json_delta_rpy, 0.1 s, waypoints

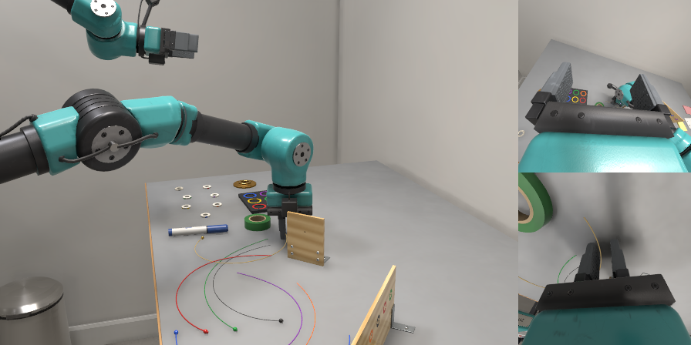R 809 82 23, 3 9 -100, 96 -27 1, 21. L 636 302 411, 99 -2 -15, 1 -98 20, 94. Camera 543 -926 479, 19 94 -29, 98 -20 -3

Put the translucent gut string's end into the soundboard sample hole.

{"right": {"position": {"x": -3.7, "y": 1.6, "z": -2.5}, "rotation": {"roll": 0.0, "pitch": 0.0, "yaw": -1.4}, "grip": 0.18}}
